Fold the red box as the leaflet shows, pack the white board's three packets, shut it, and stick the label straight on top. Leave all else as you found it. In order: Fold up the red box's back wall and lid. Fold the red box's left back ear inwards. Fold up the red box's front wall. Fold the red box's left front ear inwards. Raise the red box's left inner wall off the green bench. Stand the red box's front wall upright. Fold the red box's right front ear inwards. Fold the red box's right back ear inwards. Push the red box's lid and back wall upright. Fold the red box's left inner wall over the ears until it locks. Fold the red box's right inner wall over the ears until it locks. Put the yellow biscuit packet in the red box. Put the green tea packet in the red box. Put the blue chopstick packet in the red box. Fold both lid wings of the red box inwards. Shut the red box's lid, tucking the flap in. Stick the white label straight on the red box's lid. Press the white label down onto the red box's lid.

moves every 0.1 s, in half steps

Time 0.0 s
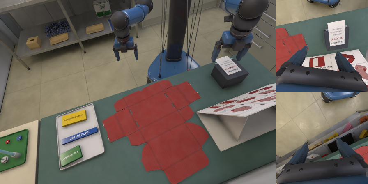C556 R474652414500600500600500496094e501616485 L588629379500600500600500496094e607594453

hold
B501498501
B503492503
B505484507
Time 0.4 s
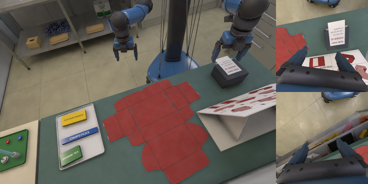C556 R473651413500600500600500497094e500616485 L588629378500600500600500497094e606594452

L496500499 B508476511
B510469513
B513462516
B515455519
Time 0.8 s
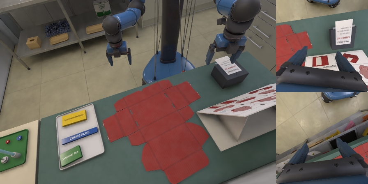C556 R463652404500600500600500501094e489616478 L580629375500600500600500501094e596594450

B517450522
B519446524
R498500500 B521442525
B522439527
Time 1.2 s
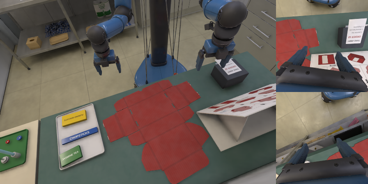C556 R449651388500600500600500509094e470616465 L567629368500600500600500509094e579594444

B522436528
B523435528
B523434529
B523434529
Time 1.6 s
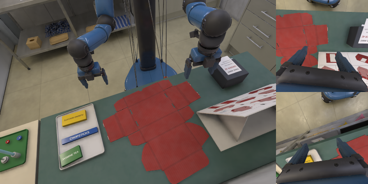C556 R434652369500600500598500518094e448616446 L553629359500600500598500518094e558594436

B522436528
B522439527
B520442525
B518446523
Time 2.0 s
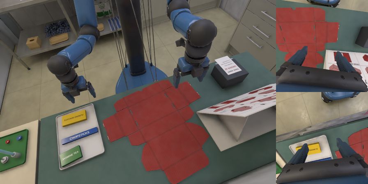C556 R421652349500600500597500525094e429616428 L541629349500600500597500525094e540594426

B517451522
B515457519
B513463516
B510470513
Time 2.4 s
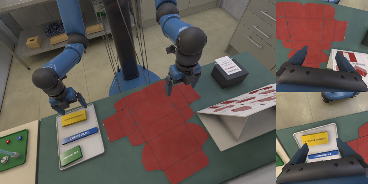C556 R413652335500600500595500531094e416616413 L533629341500600500595500531094e527594418

B508477510
B505484507
B502492504
hold
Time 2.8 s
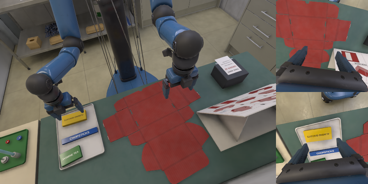C556 R411652331500600500595500533094e412616408 L531629339500600500595500533094e522594415

hold
hold
hold
hold
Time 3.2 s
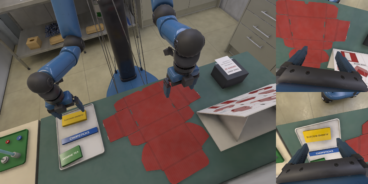C556 R412651331500600500595500533094e412616408 L532629340500600500595500533094e522594415

hold
hold
hold
hold
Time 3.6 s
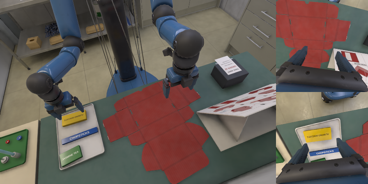C556 R411652331500600500595500533094e412616408 L531629340500600500595500533094e522594415

hold
R500488500e500488500 L500488500e500488500
R500474500e500474500 L500474500e500474500
R500466500e500466500 L500466500e500466500
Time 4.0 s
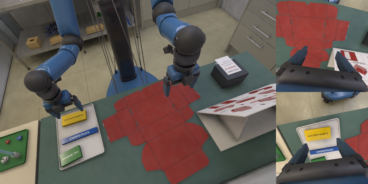C556 R412648331500600500595500533094e412613408 L531625339500600500595500533094e522592415

R500472502e500472500 L500472502e500472500
R500486502e500486500 L500486502e500486500
hold
hold
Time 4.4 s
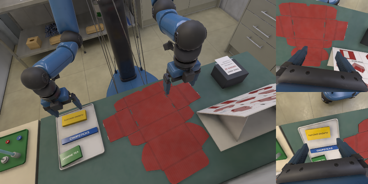C556 R412645331500600500595500533094e412609408 L531623340500600500595500533094e522588415

hold
hold
R540508483494498497484 L518528503492498497481
R582520464489496496469 L536560504487494496462
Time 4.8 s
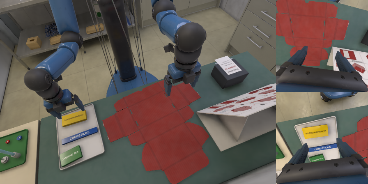C556 R417647328502600497594499534094e413609407 L534627340502600497594500534094e522590417

R597524458487494496500 L546574506485494495500
R597524456487494496460 L548572505485494493460
R597524456487496494470 L544572506485494493460
R595524458487496494468 L540570505485494493460
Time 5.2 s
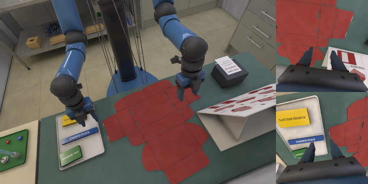C556 R439652319505599488593500537041e420607404 L544643341506599486592500538052e525598426

R593524458487494494500 L539570507483494493460
R595524458485494493481 L541570507483494493460
R597524458485494493500 L544570506485494493470
R597524458487494494483 L542564505485494493500
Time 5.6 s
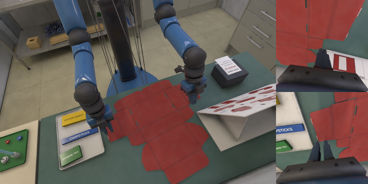C556 R459658310510597479591500541009e427603399 L553659342512596475591500542000e526603434

R597524456487494494500 L526540503491496496500
R589520459487496496500
R555512475491498496500 L498498500
L498498502
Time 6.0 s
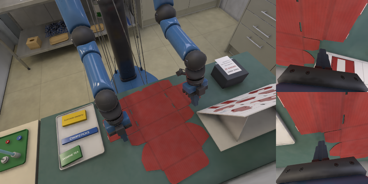C556 R474662303513595473590500544000e435596392 L555662342513595472590500543000e526605436

R500498500
hold
hold
hold
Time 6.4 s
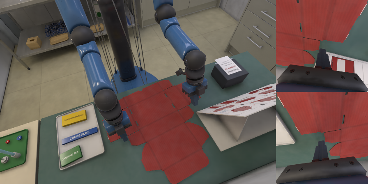C556 R474662303514595472590500544000e435596393 L555662342513595472590500543000e526605436

R500520498 L500520500
R500538500 L500538500
R500536502 L500536500
R500524500 L500524500
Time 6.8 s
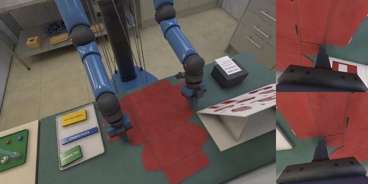C556 R474669303514595472590500544000e436595392 L555669342513595472590500543000e526604435

R500518500 L500518502
R500514500 L500516502
R500508502
L500504500
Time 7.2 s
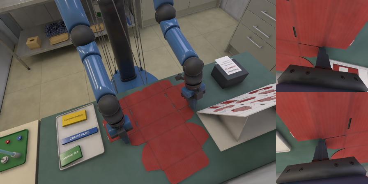C556 R474671303514595472590500544000e436594390 L555671342513595472590500543000e527604435

hold
hold
R497502506 L497502506
R493502515 L493502515
R485502540500502502500 L488500532500502500500
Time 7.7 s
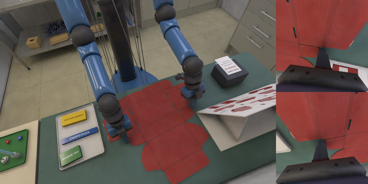C556 R474671304514595472590500544000e435596392 L555671343514595472590500543000e526605437

R474500566502506502500 L483502550500506500500
R469502580502508500500 L479502559502508500500
R469500580502508500500 L477502561502508500500
R472502576502508500500 L480502557502510500500
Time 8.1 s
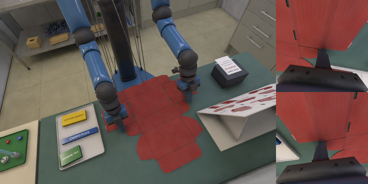C556 R468671319512595471592500539000e429608409 L551671354512595471592500539000e523611448

R475502573500508500500 L483502552502510500500
R476502567502508500500 L484502542502506500500
R477502561502508500500 L488502534502504500500
R481502549 L489502528502504500500
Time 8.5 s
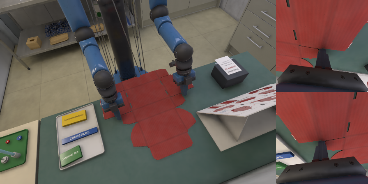C556 R463671333510595470594500533000e423614423 L547671363511595470594500534000e520615458

R487500536500504500500 L491502525500504500500
R493500519 L495502515
hold
hold
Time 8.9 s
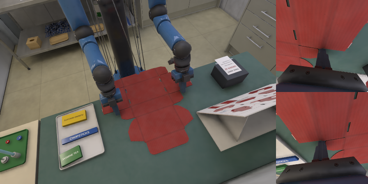C556 R461671338510595470595500532000e421616428 L546671367510595470595500532000e519616461

L500502500
R502496502500500500516 L500498500
R512476514 L505478497
R523456532498500500529 L510454492499500504540
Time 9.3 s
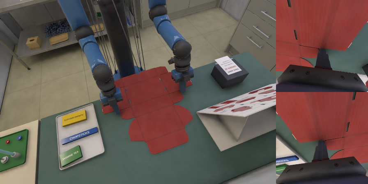C556 R462669339510595470595500532000e421616429 L546669366510595470595500532000e520616461

R536466559496500499500 L512442478493500515540
R544490581494500499540 L510446469487500530540
R547500590494500497530 L502460468480500543540
R549502590494500497528 L495476469477500551540
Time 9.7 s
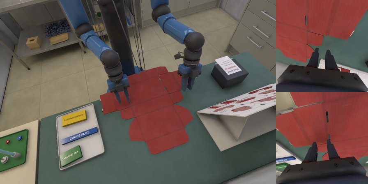C556 R471664355511594467595500532040e418618439 L548658361491592462592522531032e524614457

R549502590494500497500 L491484472476500555540
R547500590496498497513 L490484474476500557540
R547500590496498497500 L490484474474500556534
R549502588494500499513 L490484474474500554500
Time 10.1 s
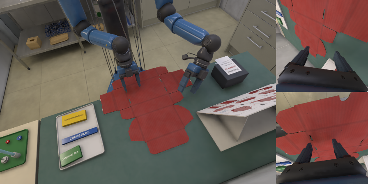C556 R481665375512592463595500532067e413618447 L546655355456572446574563523089e531612455

R549502588494500499500 L490484476476500555500
R544500583496500497500 L494480477476500557500
R527500552 L496478477474500556500
L498480479477500551500
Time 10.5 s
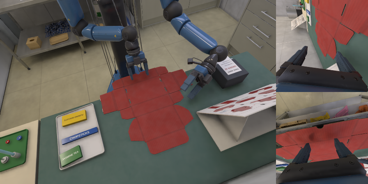C556 R490665391513590459595501532079e410618448 L545651350432536436541591508094e539608449

L498488487486500532500
hold
hold
hold
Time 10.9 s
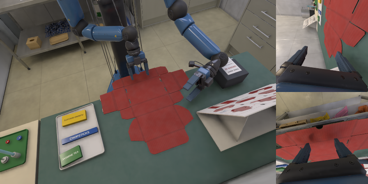C556 R490665391513591460595500532079e410618448 L545650348428522434528596502094e542605445

hold
L500500500
R502508500
R504524501
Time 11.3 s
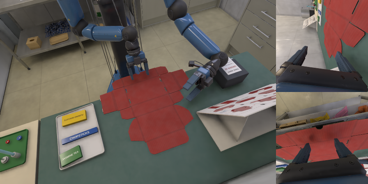C556 R490666391513591460595500532079e410618448 L545650348428522434528596502094e542605445

R504532501496500499500
R502530502492500497500 L502498502
R500526502491500496500
R500524498491500496500
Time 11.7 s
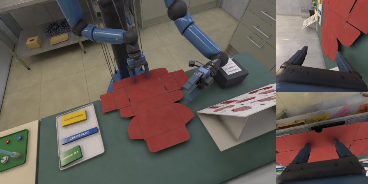C556 R491672391515589456595500531079e409618449 L545649348428523434528596502094e542605445

R501518496492500499500 L488504488
R500508498496500499500 L464512465
L446518450
L441518445
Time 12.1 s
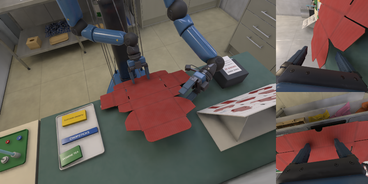C556 R491674391515587453595500531079e408618449 L538652342428522434528596502094e541603440

R500496500502500500500 L454514459
R500486502508500503500 L479506482
R502472500
R503458494498500500500
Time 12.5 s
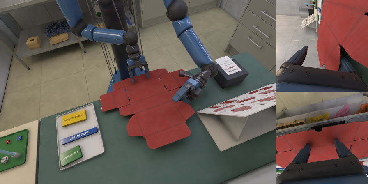C556 R491671391514589456595500532079e409618449 L532654336428523434528596502094e540601435

R511454472485500495500
R521462441467500490500 L500498500
R529470420456500486500
R531476418452500483500
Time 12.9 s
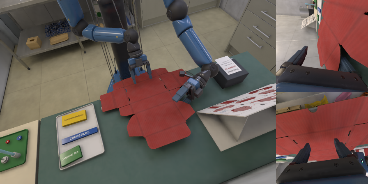C556 R495663380520576438595501532079e410618448 L532654336428523434528596502094e540601435

R526490432460500487500
R519514453473500491500
R511530472485500495500
R504534487
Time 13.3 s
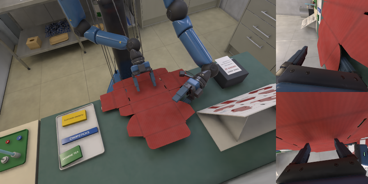C556 R499665368525559423595501531079e413618447 L532654336428523434528596502094e540601435

R503534496
R500534498
R496534501 L497486506491508496500
L493464519477524490500
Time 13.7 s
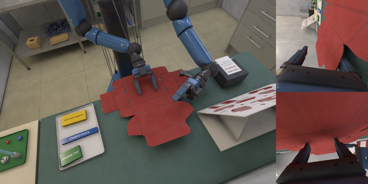C556 R501668368526557422595500532079e415618446 L531653337427521435529596499094e541600435

R491528503504500503500 L488448530468534484500
L485444538465536482500
L481448547465536480500
L480450553465534478500
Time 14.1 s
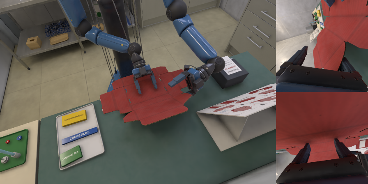C556 R501668368527556421595500532079e415618446 L528641346415518451537587467094e540603439

L477458559467530478500
L477466563469528480500
L478476565471524481500
L478486567471520481500
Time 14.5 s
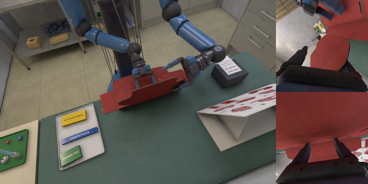C556 R501668368527556421595500532079e414618446 L524633360409523464541568439094e535609448

L478496569471518481500
R492528501 L478504569473516483500
L480512568473514483500
L482520566473512483500
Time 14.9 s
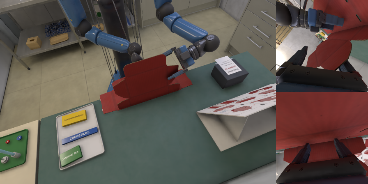C556 R501668368527556421595500532079e415618446 L519634376410529469542546422094e528615461

L483528564472512485500
L483536560474512485500
L484540558474512485500
L484544556474512485500
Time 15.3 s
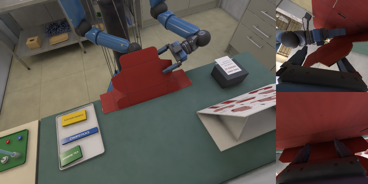C556 R501668368527556421595500532079e415618446 L515641390411534470539523411094e521618473

L494520523489506492495
L510476467518494503500
L522454425539486511485
L527456405542484514500
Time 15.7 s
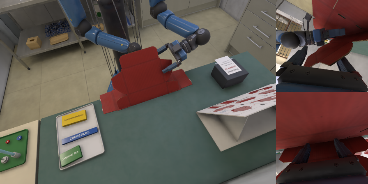C556 R501668368527556421595500532079e414618446 L515638387412536470541529414089e523617470

L530470400540484513477
L533484396538484513500
R492530499515502507500 L536502399539480511490
R492532499530502512500 L542520402539476509500
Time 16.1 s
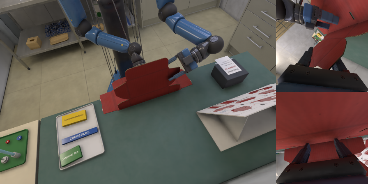C556 R501668368526558422595500532079e415618446 L522634365412536470547557432056e533611451

R492532497542500516500 L558536417539474507491
R494534497544500516500 L576548438540474505500
R494532499544500516500 L590554463540474503493
R494532499544500516500 L597550489542474501500
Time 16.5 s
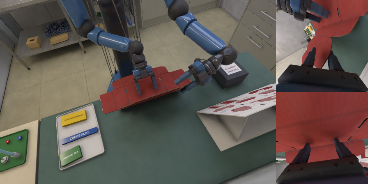C556 R501669367520579441595500532079e421618442 L537643352416542466553575462040e544600437

R494532501534500512500 L579536502536480502500
L536518500518490501500
L507506497
hold
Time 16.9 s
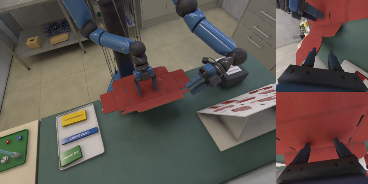C556 R501670367516586452595500532079e425617439 L547647353419546465555581480040e550595434

hold
hold
hold
L503504494
